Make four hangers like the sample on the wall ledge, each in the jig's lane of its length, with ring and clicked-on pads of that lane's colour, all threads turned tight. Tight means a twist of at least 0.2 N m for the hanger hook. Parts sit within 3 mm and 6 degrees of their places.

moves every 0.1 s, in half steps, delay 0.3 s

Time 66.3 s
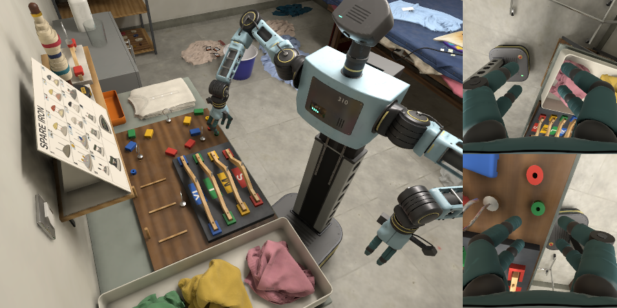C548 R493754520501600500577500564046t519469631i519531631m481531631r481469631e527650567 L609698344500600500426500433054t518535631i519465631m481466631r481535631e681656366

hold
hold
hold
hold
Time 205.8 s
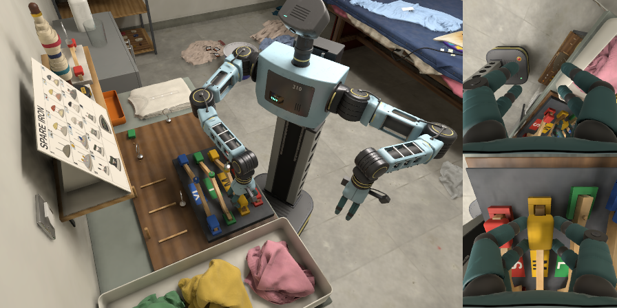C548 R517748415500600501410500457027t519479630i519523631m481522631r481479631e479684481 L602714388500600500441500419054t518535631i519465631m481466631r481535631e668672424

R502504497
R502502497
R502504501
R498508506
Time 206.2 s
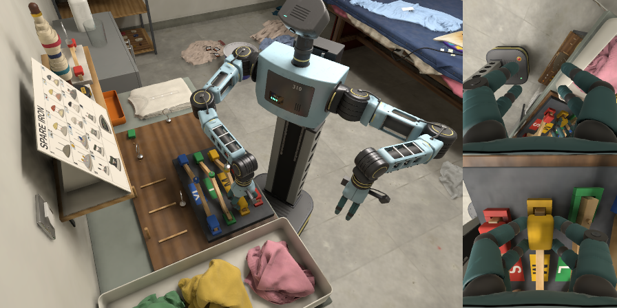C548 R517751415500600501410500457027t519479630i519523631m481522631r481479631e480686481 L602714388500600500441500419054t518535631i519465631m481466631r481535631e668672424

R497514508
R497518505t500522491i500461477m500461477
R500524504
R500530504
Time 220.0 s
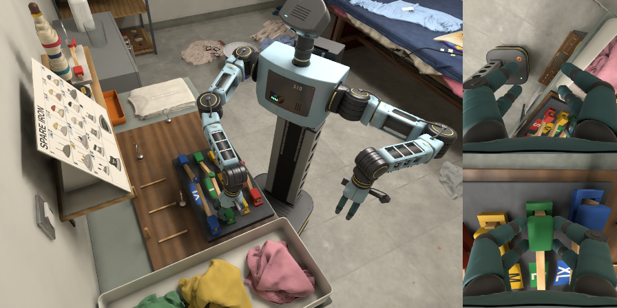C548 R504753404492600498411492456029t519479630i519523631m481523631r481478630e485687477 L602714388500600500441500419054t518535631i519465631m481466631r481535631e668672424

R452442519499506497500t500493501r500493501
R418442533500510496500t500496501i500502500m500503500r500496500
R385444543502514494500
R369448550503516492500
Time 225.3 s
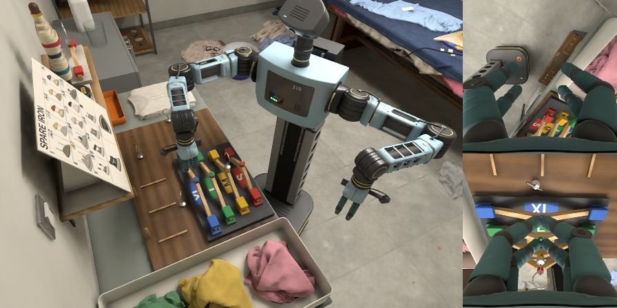C548 R468714428500600500462500592000t519495632i519508632m481509632r481495631e458671504 L602714388500600500441500419054t518535631i519465631m481466631r481535631e668672424

R505520508500524500500
hold
hold
Ri500496498r500503498
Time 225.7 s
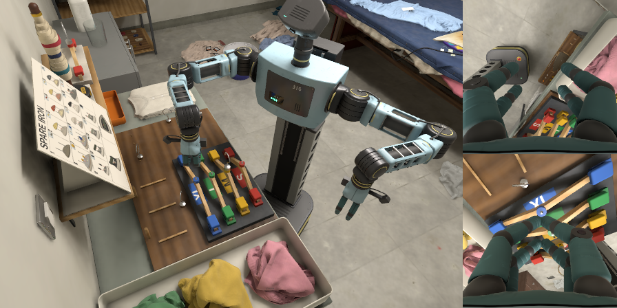C548 R472713431500600500507500600000t519495632i519508632m481509631r481495631e457672505 L602714388500600500441500419054t518535631i519465631m481466631r481535631e668672424

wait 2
Ri500495498
Rr500504498
R501498503500498500500
R497500501500486500500t500498499i500499499m500499499r500500499
R492502497500470500500t500490500i500506500m500506500r500491501
R485514490500446500500t500484500i500512500m500512500r500484501
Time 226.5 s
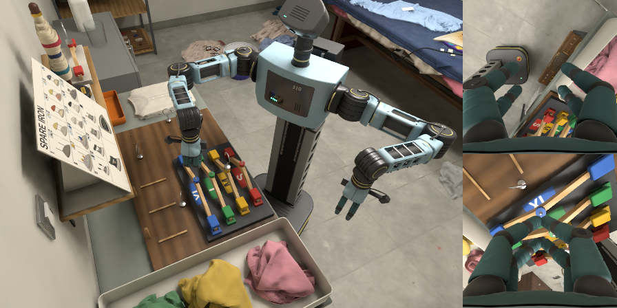C548 R472715431500600500511500599000t519496632i519508632m481508631r481495631e457672506 L602714388500600500441500419054t518535631i519465631m481466631r481535631e668672424

R479528484500424500500t500485500i500513500m500512500r500485500
R472538480500408500500
R470542481500400500500
R470542481500396500500t500499500
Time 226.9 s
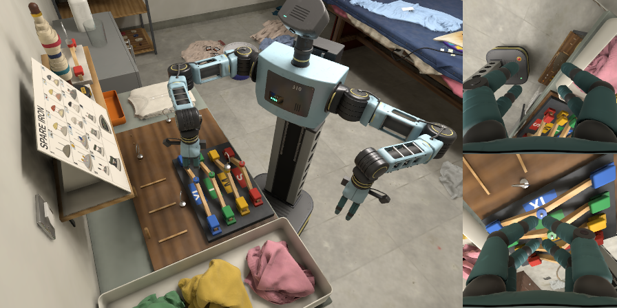C548 R471715430500600500495500600009t519488631i519512631m481513631r481489631e457672505 L602714388500600500441500419054t518535631i519465631m481466631r481535631e668672424

R471542482498396499500
R472544480497396501500r500499500
R472544480497396501500
R470542481497398501500
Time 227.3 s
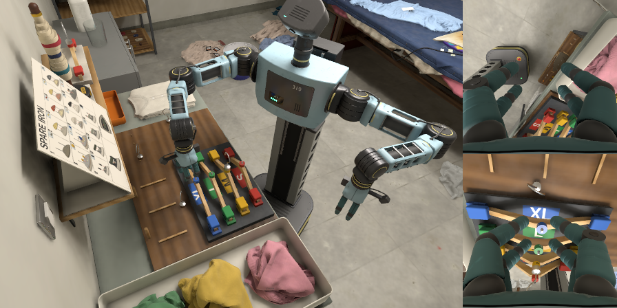C548 R466722426500600501441499581027t519478631i519522631m481521631r481479631e459675502 L602714388500600500441500419054t518535631i519465631m481466631r481535631e668672424

R471540482500402500500
R478544486500422500500
R486546491499448502500
R492534497497474501500
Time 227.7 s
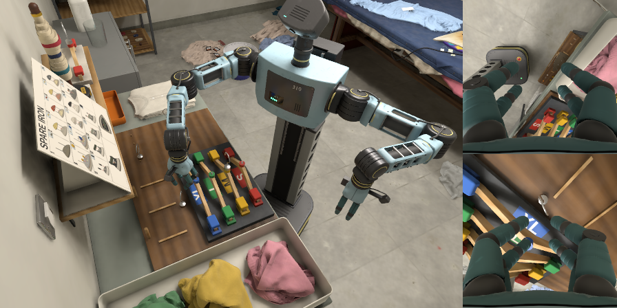C548 R461730422500600501405500530028t519478631i519522631m481521631r481479631e461677499 L602714388500600500441500419054t518535631i519465631m481466631r481535631e668672424

hold
hold
R501500503
hold
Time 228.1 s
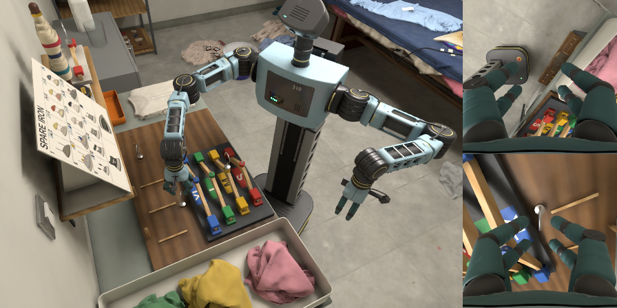C548 R458738420500600501400500494028t519478631i519522631m481521631r481478631e463680496 L602714388500600500441500419054t518535631i519465631m481466631r481535631e668672424

hold
hold
R501522503500506500500t500505500i500494500m500495500r500505500
R501542503500514500500
R501548503t500505500
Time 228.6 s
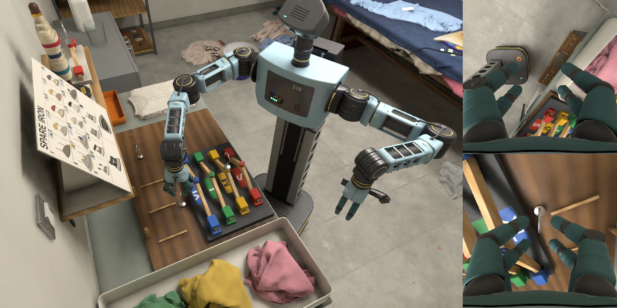C548 R458739420500600500400500493028t519478631i519522631m481521631r481478631e463680496 L602714388500600500441500419054t518535631i519465631m481466631r481535631e668672424

R501536503t500506500i500494500m500495500r500505500
R501520503t500505500i500494500m500495500r500505500
Rt500505500i500494500m500495500
Rt500506500i500494500m500495500r500505500
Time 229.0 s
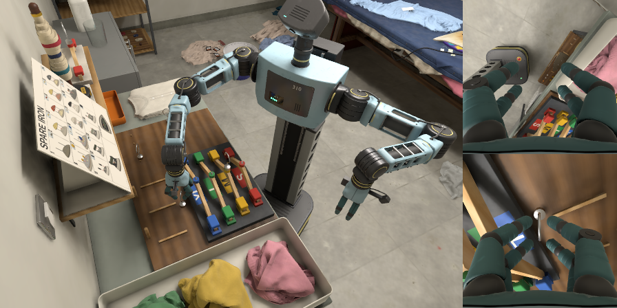C548 R458745420500600500400500499017t519483631i519517631m481517631r481483631e463683496 L602714388500600500441500419054t518535631i519465631m481466631r481535631e668672424

Rt500505500i500494500m500495500r500505500
Rt500506500i500494500m500495500
Rt500501500i500499500m500495500r500505500
Rm500495500r500505500
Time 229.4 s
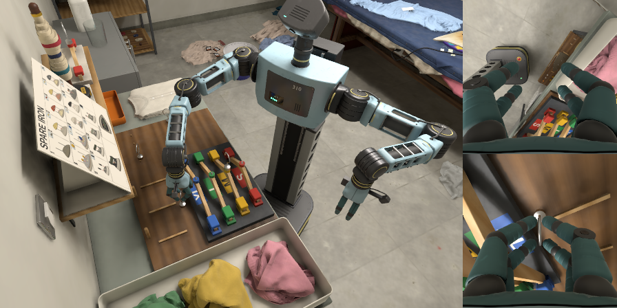C548 R458747420500600500400500499004t519490631i519510631m481511631r481488631e464684496 L602714388500600500441500419054t518535631i519465631m481466631r481535631e668672424

Rt500504499i500494498m500497499r500503499
Rt500505498i500493497m500497498
R498496503
R500478504i500494498r500503498
R501450503
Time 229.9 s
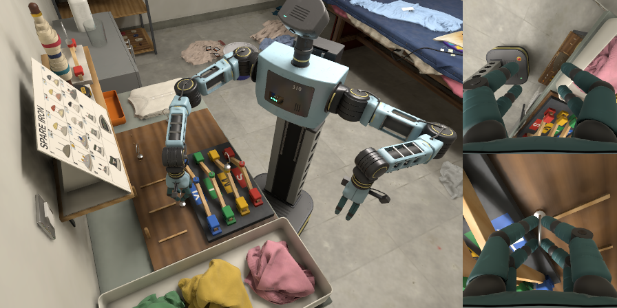C548 R458747420500600500400500499002t519491632i519509632m481508632r481491632e464684496 L602714388500600500441500419054t518535631i519465631m481466631r481535631e668672424

R504412505500490500500t500503499
R510384511500474500500
R519378519500446500500
R526392526500422500500
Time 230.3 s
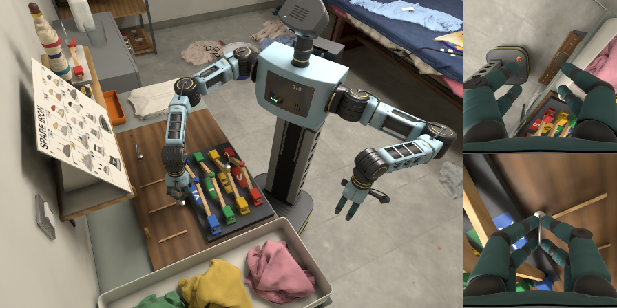C548 R458744420500600500400500499000t519492631i519509632m481508631r481491631e463682496 L602714388500600500441500419054t518535631i519465631m481466631r481535631e668672424

R533418530501404498500
R536444532501396498500
R536460532501394498500
R536466532500394500500
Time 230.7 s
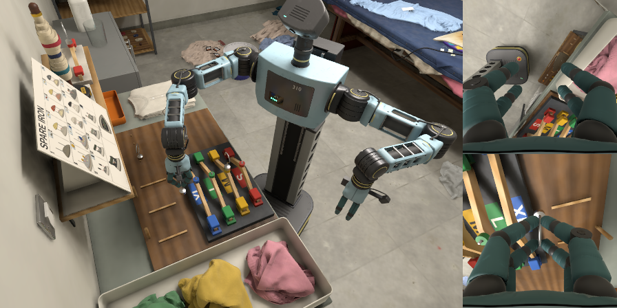C548 R461724422500600500404500472000t519492632i519508632m481508631r481491631e460674499 L602714388500600500441500419054t518535631i519465631m481466631r481535631e668672424

R536468532501394498500
R535474531503400499500
R526492526503422499500
R517510518501448498500
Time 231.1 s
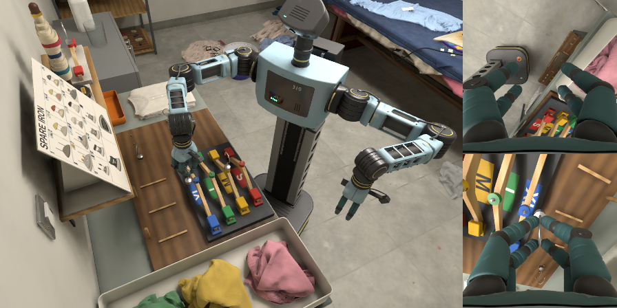C548 R467715427500600499439499421000t519492632i519508632m481508631r481491631e458671503 L602714388500600500441500419054t518535631i519465631m481466631r481535631e668672424

R510516511501474498500
hold
hold
hold
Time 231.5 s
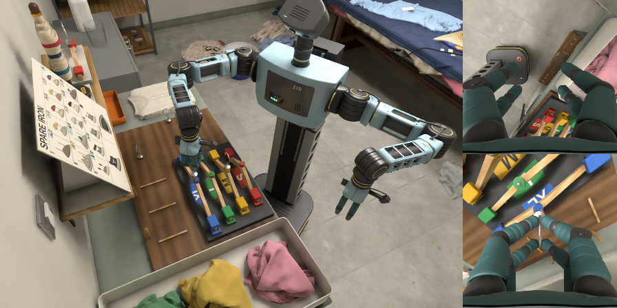C548 R472713431500600500484500401000t519492632i519508632m481508631r481491631e457671506 L602714388500600500441500419054t518535631i519465631m481466631r481535631e668672424

hold
hold
R501500503
R501502503497498501500
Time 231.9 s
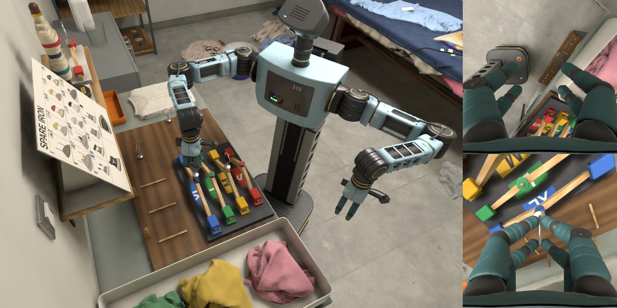C548 R472715432500600501489501401000t519492632i519508632m481508631r481491631e457671506 L602714388500600500441500419054t518535631i519465631m481466631r481535631e668672424

R501504503
R501506503
R501508503
R501510503
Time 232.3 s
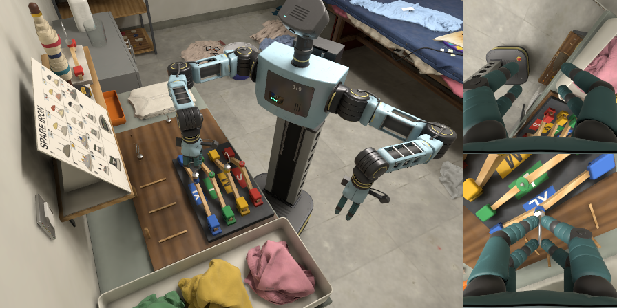C548 R472715432500600500489500401000t519492632i519508632m481508631r481491631e457671506 L602714388500600500441500419054t518535631i519465631m481466631r481535631e668672424

R498508503
R498504503
hold
hold
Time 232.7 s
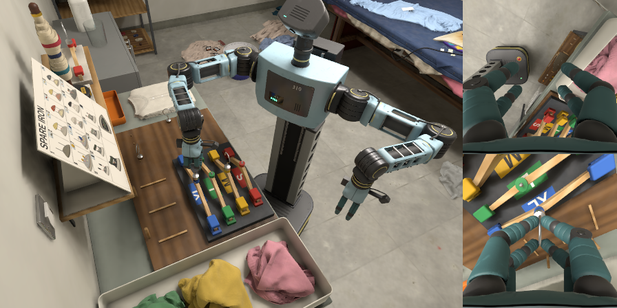C548 R473716432500600500490500401000t519492632i519508632m481508631r481491631e456672506 L602714388500600500441500419054t518535631i519465631m481466631r481535631e668672424

R501502503
R500506504500508500500
R500506504500548500500
R500504504500592500500
R501502503500622500500
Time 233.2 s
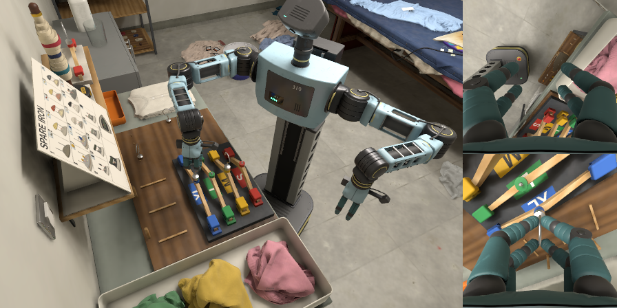C548 R472717432500600500489500401000t519492632i519508632m481508631r481491631e456673506 L602714388500600500441500419054t518535631i519465631m481466631r481535631e668672424

R501502503500634500500
R501502503500638500500
R499502502500638500500
R499502502500638500500
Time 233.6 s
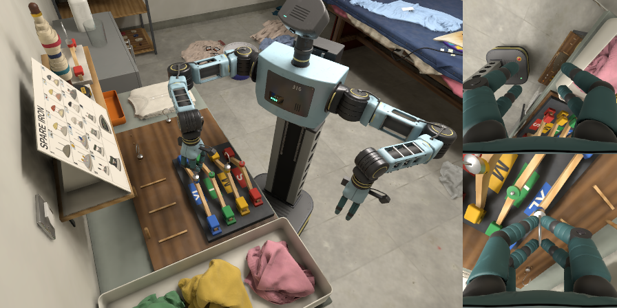C548 R472718432500600500448500414000t519492632i519508632m481509631r481491631e456673506 L602714388500600500441500419054t518535631i519465631m481466631r481535631e668672424

R498502503500638500500r500501500
R500502504500638500500
R500502504500638500500
R500502504500638500500
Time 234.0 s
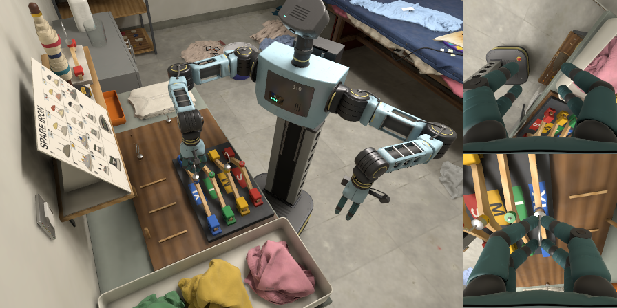C548 R472718432500600500402500481000t519492632i519508632m481509631r481491631e456673506 L602714388500600500441500419054t518535631i519465631m481466631r481535631e668672424

R498502503500638500500e500498500
R498502503500638500500
R498502503500638500500
R500502504500638500500
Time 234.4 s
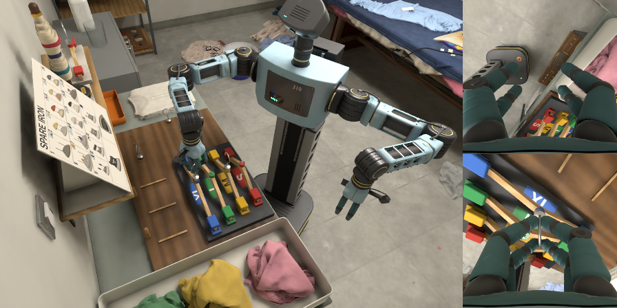C548 R472718432500600500420500560000t519492632i519508632m481508631r481491631e456674506 L602714388500600500441500419054t518535631i519465631m481466631r481535631e668672424

R500502504500638500500
R500502504500638500500
R500502504500638500500
R500502504500638500500
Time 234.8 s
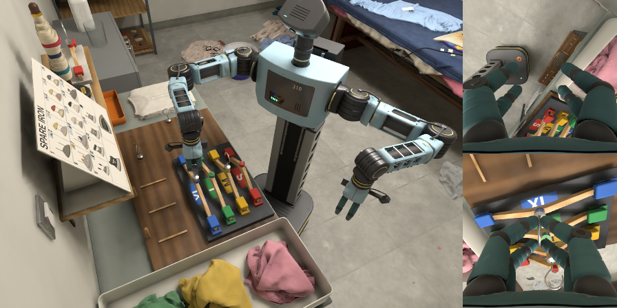C548 R472718432500600500501500600000t519492632i519508632m481508631r481491631e456674506 L602714388500600500441500419054t518535631i519465631m481466631r481535631e668672424

R498502506501638498500
R498502506501638498500
R500502504500632500500
R500502504500592500500
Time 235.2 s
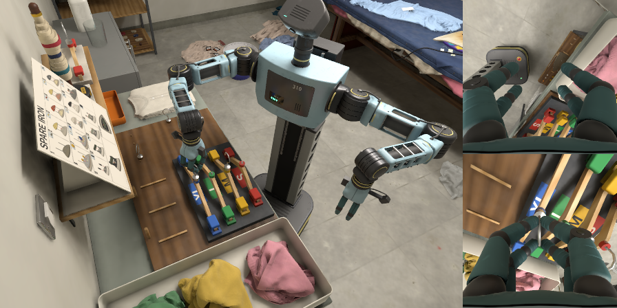C548 R472718432500600500568500574000t519492632i519508632m481508631r481491631e456674506 L602714388500600500441500419054t518535631i519465631m481466631r481535631e668672424

R500502504500548500500t500504498m500498499r500503499
hold
hold
hold
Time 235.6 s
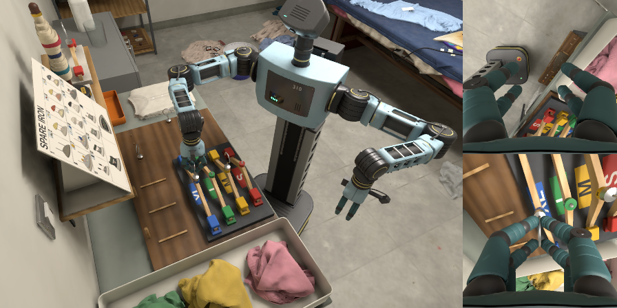C548 R473718432500600500600500506000t519492632i519508632m481508631r481491631e456675506 L602714388500600500441500419054t518535631i519465631m481466631r481535631e668672424

R500494504t500503499i500496498r500501499
R500484504500496500500t500501500i500499500m500499500r500501500
R498470503500484500500t500499500i500501500m500501500r500499500
R499460502500464500500t500497500i500503500m500503500r500497500
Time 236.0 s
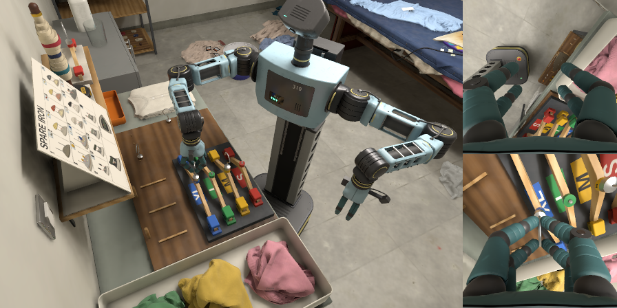C548 R473718432500600500600500499000t519492631i519508632m481509631r481492631e457675506 L602714388500600500441500419054t518535631i519465631m481466631r481535631e668672424

R501468503500426500500t500496500i500504500m500504500r500496500
R501484503500390500500t500496500i500505499m500502500r500497500
R501496503500366500500i500503499m500501500
R499500502500356500500i500501499
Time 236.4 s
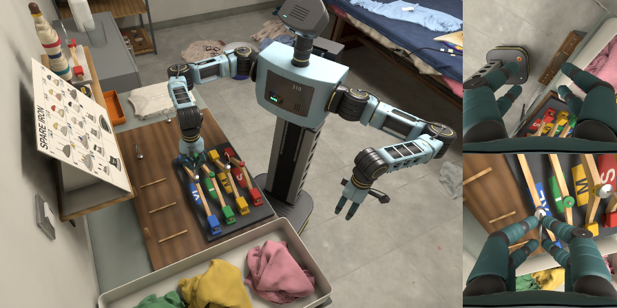C548 R472713432500600500599500513004t519490632i519510632m481510631r481490631e457673506 L601714388500600500441500419054t518535631i519465631m481466631r481535631e668672424

R501500503500354500500e498494499
R500498504500352500500
R500498504500352500500t500501500
R500500504500352500500
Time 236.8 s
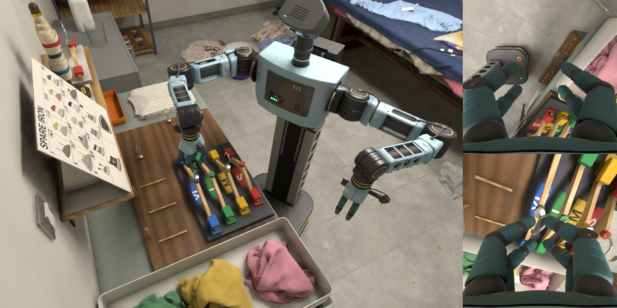C548 R472712432500600500551500586010t519487632i519513631m481512631r481488631e457672505 L602714388500600500441500419054t518535631i519465631m481466631r481535631e668672424

R501500503498354499500
R501500503498354499500
R501498503500354500500
R501498503500352500500
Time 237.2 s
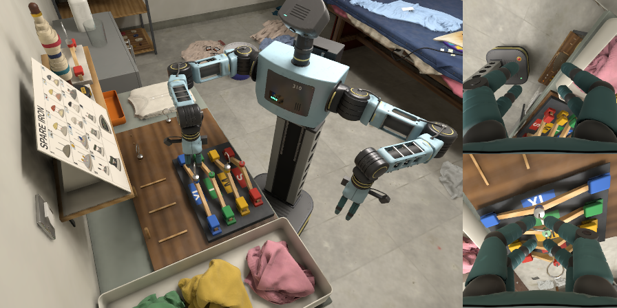C548 R472712432500600500475500597009t519488632i519513631m481512631r481488631e457672506 L602714388500600500441500419054t518535631i519465631m481466631r481535631e668671424

R501498503500352500500
R499498502500354500500
R499498502500354500500
R498500503500354500500
